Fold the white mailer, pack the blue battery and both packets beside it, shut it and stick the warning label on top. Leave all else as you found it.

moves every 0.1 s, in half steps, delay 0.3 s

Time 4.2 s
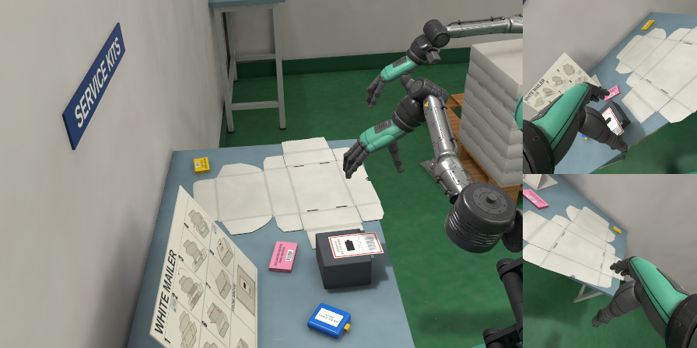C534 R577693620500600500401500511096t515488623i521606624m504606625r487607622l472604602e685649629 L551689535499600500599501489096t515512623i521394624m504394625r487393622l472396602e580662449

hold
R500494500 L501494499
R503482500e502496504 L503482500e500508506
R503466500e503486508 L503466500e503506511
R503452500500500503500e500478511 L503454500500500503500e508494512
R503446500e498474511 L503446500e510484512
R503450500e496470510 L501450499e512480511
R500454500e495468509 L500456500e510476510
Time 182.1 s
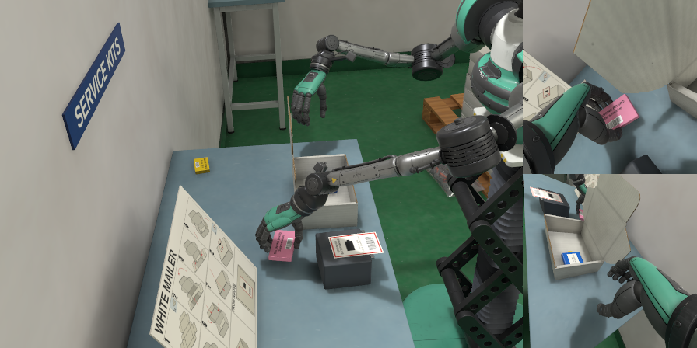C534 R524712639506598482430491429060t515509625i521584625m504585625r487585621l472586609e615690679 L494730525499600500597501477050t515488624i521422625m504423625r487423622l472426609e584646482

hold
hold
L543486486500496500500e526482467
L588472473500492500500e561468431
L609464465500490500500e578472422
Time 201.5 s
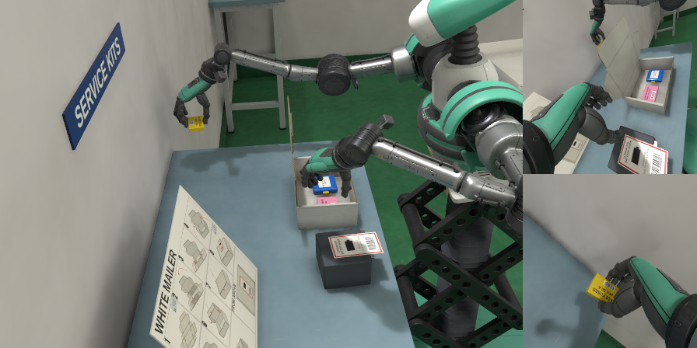C534 R434705636499600500402499482040t515515625i521570625m504571625r488570622l472567609e539679645 L524691524505598519571510430061t515491625i521415626m504415625r487415622l472413609e607659451

R500472500e505428486 L499468501e497466500
R500486500500500500500e504446490 L497482500499500499500e497474500
Re500474494
hold
hold
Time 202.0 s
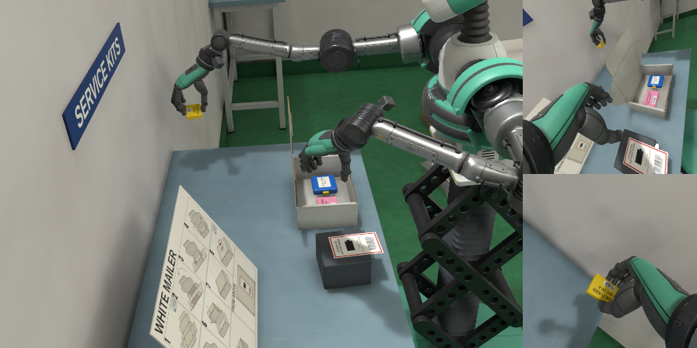C534 R434695636499600500402499482040t515515625i521570625m504571625r488570622l472567609e541657641 L524680524505598519571510430061t515491625i521415626m504415625r487415622l472413609e606647451

R499496501500500500500 L500496500
hold
B497500500
R500496500 B485500500
B469500500
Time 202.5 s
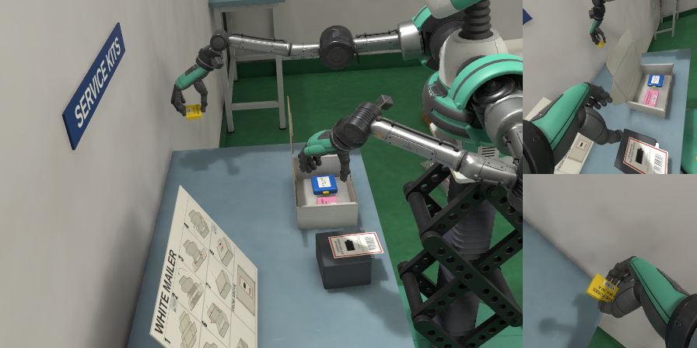C534 R434696636500600500402500482040t515515625i521570625m504571625r488570622l472567609e541657641 L524681524506598518571509430061t515491625i521415626m504415625r487415622l472413609e606648451

L513494501501500501500 B456501500
B450501500
B452500500
B463500500
B479500500
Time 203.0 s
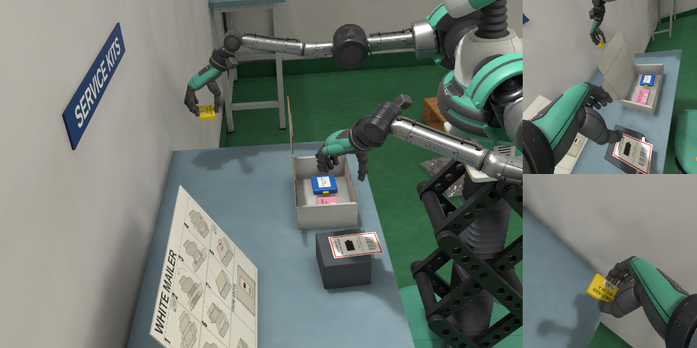C534 R450696636500600500402500482040t515515625i521570625m504571625r488570622l472567609e557656641 L541681524506598519571509430061t515491625i521415626m504415625r487415622l472413609e623648451

L480506501
hold
hold
hold
hold
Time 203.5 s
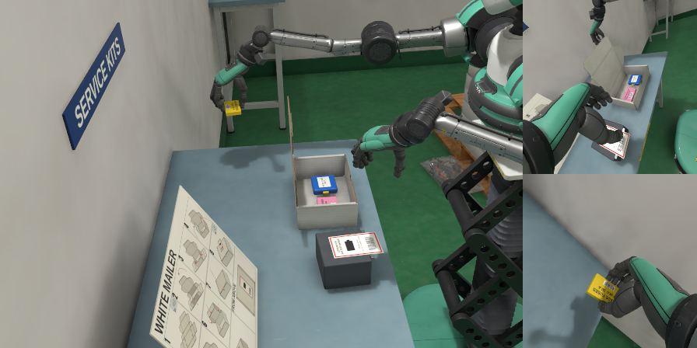C534 R461696636500600500402500482040t515515625i521570625m504571625r488570622l472567609e568656641 L551681524506598519571509430061t515491625i521415626m504415625r487415622l472413609e633647451

hold
hold
hold
hold
hold
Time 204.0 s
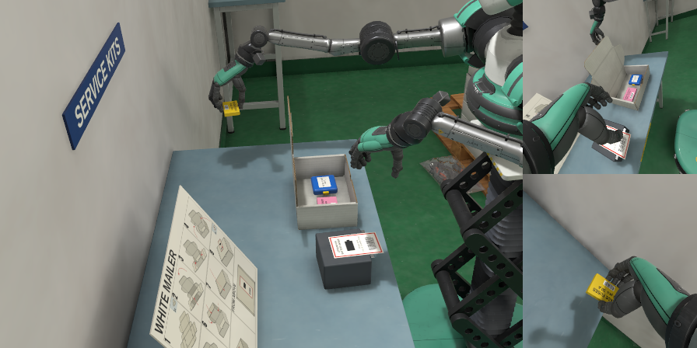C534 R461696636499600500402499482040t515515625i521570625m504571625r488570622l472567609e568656641 L552681524506598519571510430061t515491625i521415626m504415625r487415622l472413609e633647451

R520500505
R539502511500502500500
R549510515
R549508515500504500500
R556510514
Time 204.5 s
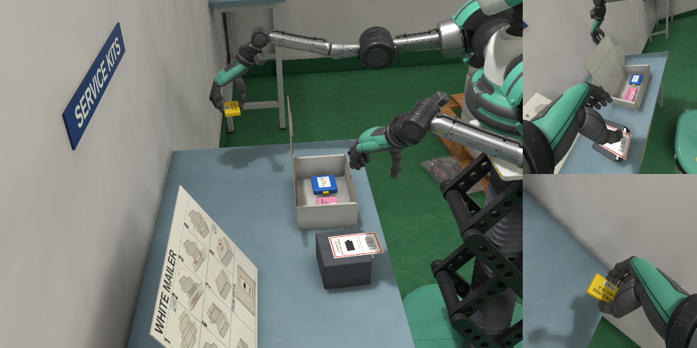C534 R464697637499600500402500483040t515515625i521570625m504571625r488570622l472567609e570666644 L551681524506598519571509430061t515491625i521415626m504415625r487415622l472413609e633648451

R580510520499504499500
R603514525499504499500
R613518523500506497500
R614520516500506497500
R612522503500506497500
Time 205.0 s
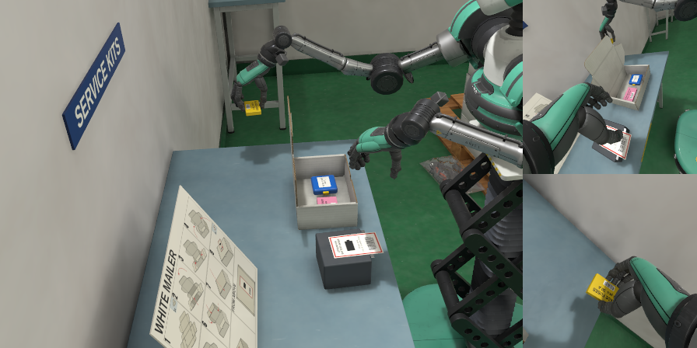C534 R483699641499600500401499486040t515515625i521570625m504571625r488570622l472567609e582689652 L551681524506598519571509430061t515491625i521415626m504415625r487415622l472413609e633648451

R611526492500504497500
R610526485500504497500
R605526478500506497500
R591524464500506497500
R569524444500506497500
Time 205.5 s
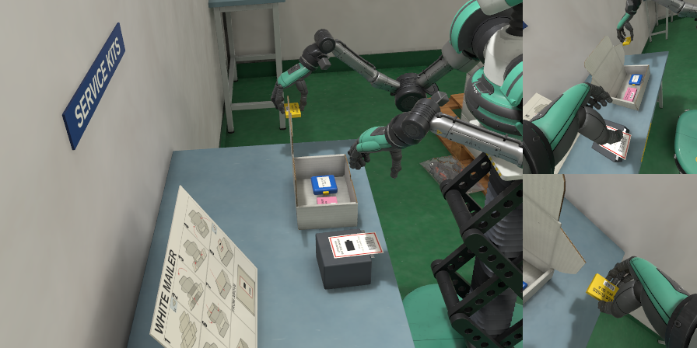C534 R512705641499600500400499491040t515515625i521570625m504571625r488570622l472567609e603707658 L551681524506598519571509430061t515491625i521415626m504415625r487415622l472413609e633648451

R539524419500506497500
R516522400500506497500
R506522391499506499500r500497499
R503520388499506499500e482500464
R500518388499504499500e472492477
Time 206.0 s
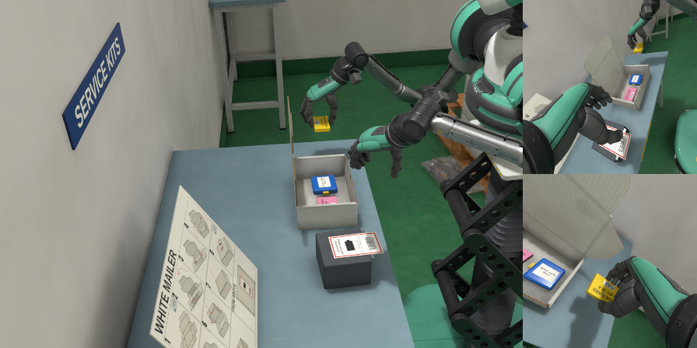C534 R527711627499600500400499496040t515515625i521570625m504571625r488570622l472567609e613714655 L551681524506598519571509430061t515491625i521415626m504415625r487415622l472413609e633648451

R497518388500504500500e460482487
R496516387e449474491
R493514387e440468488
R493512387497500500500e437462480
R492516394e440460474
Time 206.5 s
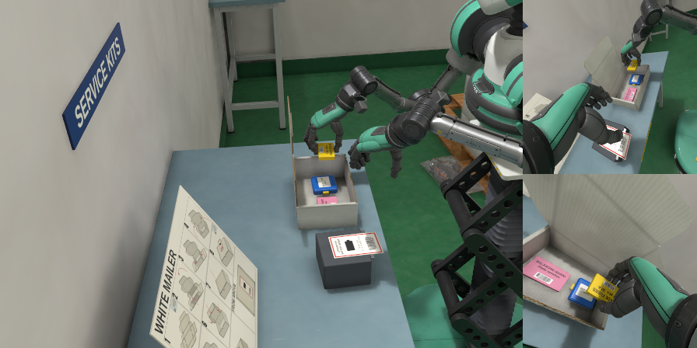C534 R528716597500600501400500500040t515515625i521570625m504570625r488570621l472567609e607713646 L551681524506598519571509430061t515491625i521415626m504415625r487415622l472413609e633647451

R492524411e452464475
R493536437e475482477
R497550465e499500486
R498558485
R500558497
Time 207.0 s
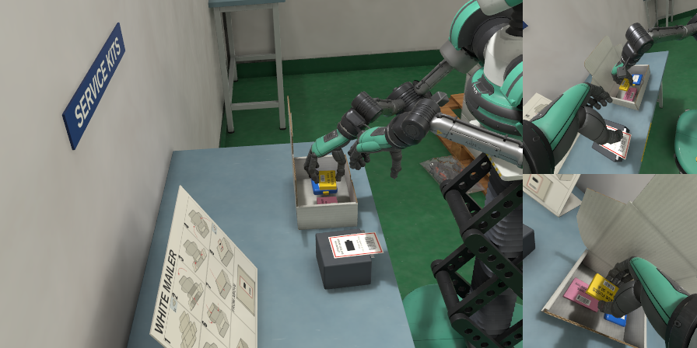C534 R526723569500600501400500501040t515515625i521570625m504570625r488570621l472567609e591703639 L551681524506598519571509430061t515491625i521415626m504415625r487415622l472413609e633648451

R500552500
R499542501
R500532500
R500516500
hold
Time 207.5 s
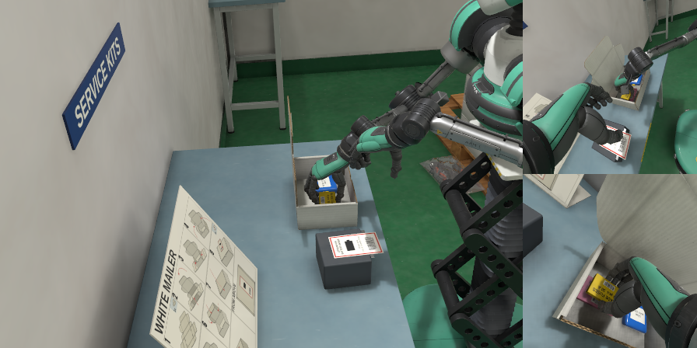C534 R525738567500600500400500501040t515515625i521570625m504570625r488570621l472567609e595706639 L551681524506598519571509430061t515491625i521415626m504415625r487415622l472413609e633647451

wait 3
R501498501
hold
R501498501
hold
hold
Rt499511499i500494499m500497500r500498499
Rt499505500i500497500m500499500r500499500
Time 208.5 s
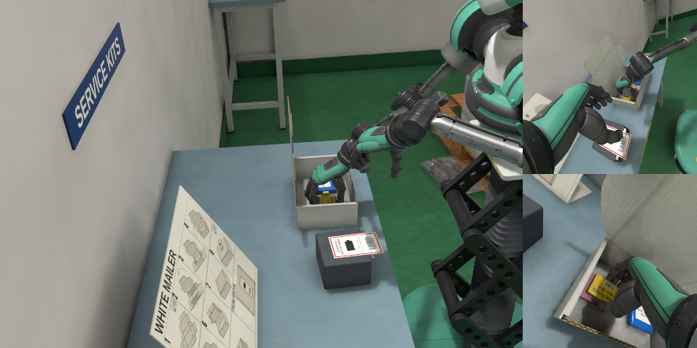C534 R526739568500600500400500501040t515515625i521570625m504570625r488570621l472567609e595706639 L551681524506598519571509430061t515491625i521415626m504415625r487415622l472413609e633647451

Rt500499500i500501500m500501500r500501500
Rl500501500
Rt500499500i500502500m500502500r500502500l500502500
Rt500498500i500502500m500503500r500502500l500504500
Rt500496500i500504500m500504500r500504500l500505500
Rt500498500i500506500m500506500r500507500l500509500
Rt500502500l500511500
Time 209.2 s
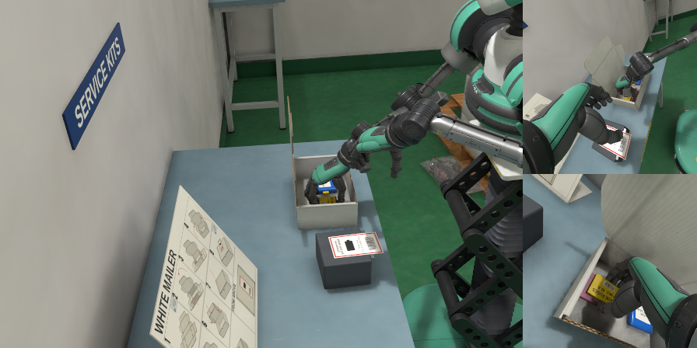C534 R526739568500600500400500501044t515513625i521572626m504572625r488571621l472568609e595706639 L551681524506598519571509430061t515491625i521415626m504415625r487415622l472413609e633647451

Rt500504500r500504500
hold
Rl501501500
R500498500
R500486500
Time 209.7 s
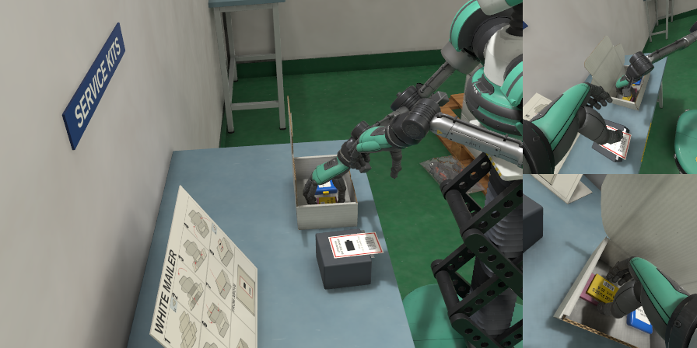C534 R526739568500600500400500501050t515513625i521578626m504579625r488579622l472581610e595706639 L551681524506598519571509430061t515491625i521415626m504415625r487415622l472413609e633647451

R500470500
R500454500
R503442500
R503432500
R500428500e474478492
